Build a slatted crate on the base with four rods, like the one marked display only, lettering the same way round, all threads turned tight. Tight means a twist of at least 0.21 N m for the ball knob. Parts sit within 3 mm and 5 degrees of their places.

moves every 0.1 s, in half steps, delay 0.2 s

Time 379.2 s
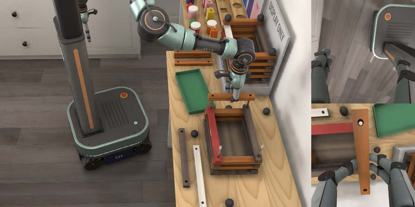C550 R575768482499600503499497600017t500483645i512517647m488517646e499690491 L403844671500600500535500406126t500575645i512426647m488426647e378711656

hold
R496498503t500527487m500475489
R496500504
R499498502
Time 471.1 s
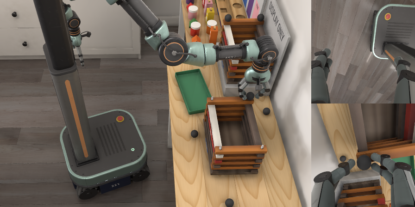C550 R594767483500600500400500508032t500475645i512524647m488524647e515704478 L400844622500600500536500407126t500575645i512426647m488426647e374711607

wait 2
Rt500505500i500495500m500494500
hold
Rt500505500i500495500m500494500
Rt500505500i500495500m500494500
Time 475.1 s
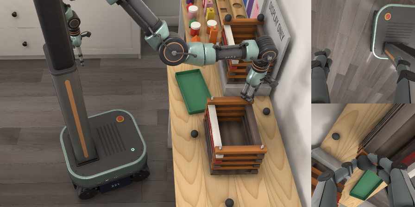C550 R594768483500600500418500443018t500482645i512517646m488517646e515704478 L400844622500600500536500407126t500575645i512426647m488426647e374711607

hold
hold
hold
hold
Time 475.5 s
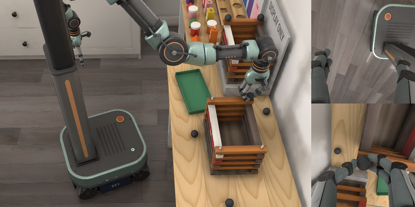C550 R594768483500600500404500473018t500482645i512517646m488517646e515704478 L400844622500600500536500407126t500575645i512426647m488426647e374711607

hold
hold
R496496503
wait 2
Rt500522490i500483494m500482493
Rt500508497i500494498m500494498
Rt500499500i500501500m500501500
R496498503t500498500i500502500m500502500
Rt500498500i500503500m500503500
Rt500497500i500503500m500504500
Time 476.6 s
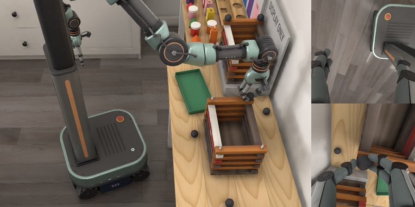C550 R594768483500600500404500473022t500480645i512519646m488518647e515704478 L400844622500600500536500407126t500575645i512426647m488426647e374711607

Rt500496500i500504500m500505500
Rm500504500
hold
R498498499500502500500
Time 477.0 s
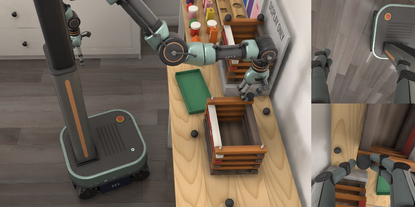C550 R594768483500600500404500473030t500476645i512523646m488523647e515704478 L400844622500600500536500407126t500575645i512426647m488426647e374711607

R498498499500494500500
R497496501500454500500
R497496501500410500500
R497498501500386500500
R497498501500380500500
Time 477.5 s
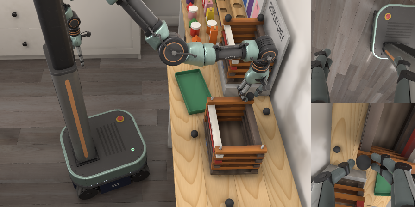C550 R594768483500600500411500454033t500475645i512524647m488524647e515704478 L400844622500600500536500407126t500575645i512426647m488426647e374711607

R496498503500380500500
R496498503500380500500
R496498500500380500500
R496498500500380500500
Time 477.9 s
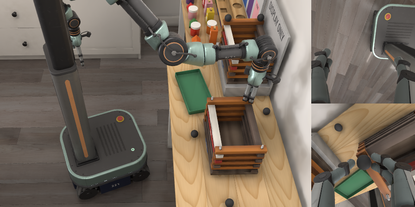C550 R594768483500600499466499406033t500475645i512524647m488524647e515704478 L400844622500600500536500407126t500575645i512426647m488426647e374711607

R496498500500382500500
R497496501502380501500
R498496499502382501500
R498496499500382500500
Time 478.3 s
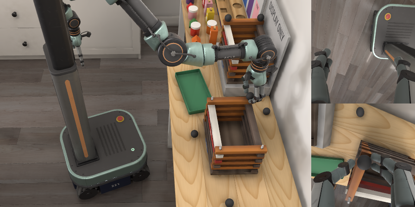C550 R593768483500600499548499412033t500475645i512524647m488524647e514705478 L400844622500600500536500407126t500575645i512426647m488426647e374711607

R496498498500380500500
R496498498500380500500
R498498499500380500500
R498498499500380500500
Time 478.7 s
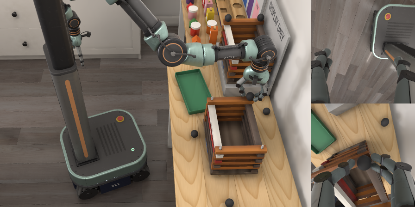C550 R593768483500600499597500477033t500475645i512524647m488524647e514705478 L400844622500600500536500407126t500575645i512426647m488426647e374711607

R500498500500378500500
R499498497500380500500
R500496500500380500500
R498496499500380500500
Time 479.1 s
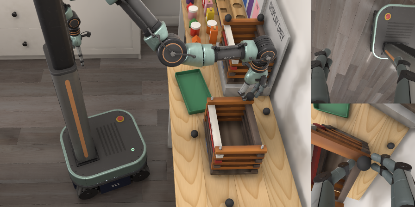C550 R593768483500600499581500558033t500475645i512524647m488524647e514705477 L400844622500600500536500407126t500575645i512426647m488426647e374711607

R500498500500380500500
R498498499500382500500
R499498502500382500500
R499498502499380502500
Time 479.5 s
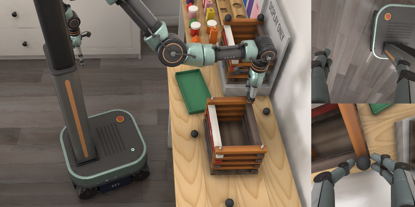C550 R593768483500600500510500600033t500475645i512524647m488524647e514704477 L400844622500600500536500407126t500575645i512426647m488426647e374711607

R499498502499380502500
R499498502500380500500
R499498502500382500500
R497498501500386500500
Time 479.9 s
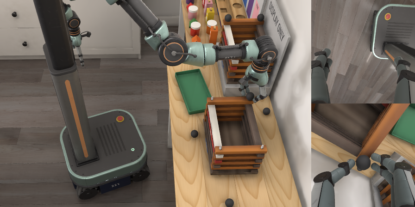C550 R594768483500600499432500573033t500475645i512524647m488524647e515704478 L400844622500600500536500407126t500575645i512426647m488426647e374711607

R497496501500428500500
R497496501500472500500
hold
hold
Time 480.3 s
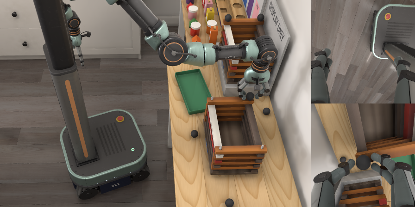C550 R594768483500600499401500510033t500475645i512524647m488524647e515704478 L400844622500600500536500407126t500575645i512426647m488426647e374711607

R498498499t500504500i500496500m500496500
R500500500501500498500t500510500i500495500m500495500
Rt500504500i500495500m500495500
R498498499t500499500i500495500m500495500
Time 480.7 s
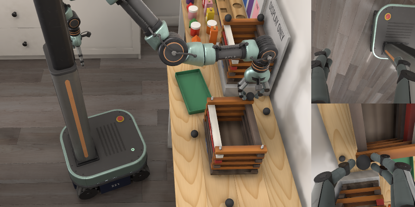C550 R594768483500600499400500508029t500477645i512522647m488522647e515704478 L400844622500600500536500407126t500575645i512426647m488426647e374711607

Rt500501500i500499500m500499500
Rt500514495i500492497m500492497
Rt500525489i500484493m500484493
R498498499500508500500t500531484i500478491m500477490
R496496500500546500500
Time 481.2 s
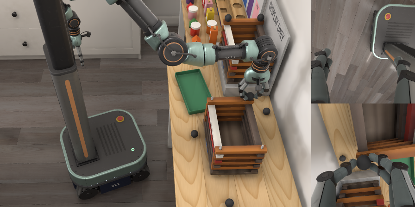C550 R594768483500600500400500508021t500481645i512518646m488519647e515704478 L400844622500600500536500407126t500575645i512426647m488426647e374711607

R496496500500590500500
R496496500500616500500t500528485
R496496500500618500500
R496496500500620500500
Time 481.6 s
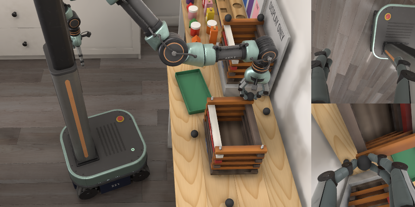C550 R594768482500600500412500548019t500482645i512517646m488519646e515704478 L400844622500600500536500407126t500575645i512426647m488426647e374711607

R496496500500620500500
R496496500500620500500
R496496503500618500500
R496496503498620499500
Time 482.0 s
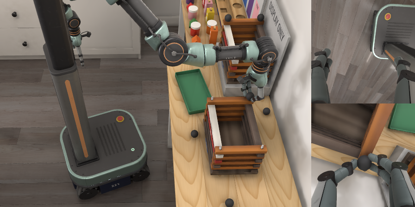C550 R594768482500600500478500597019t500482645i512518646m488519646e515704477 L400844622500600500536500407126t500575645i512426647m488426647e374711607

R496496503498618499500
R496496503500620500500
R499496502500620500500
R499496502500620500500
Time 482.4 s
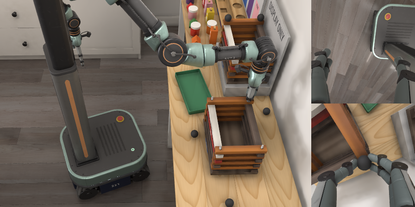C550 R593768482500600500549500587019t500482645i512518646m488519646e514704477 L400844622500600500536500407126t500575645i512426647m488426647e374711607

R499496502498620499500
R499496502498620499500
R499496502500620500500
R499496502500620500500
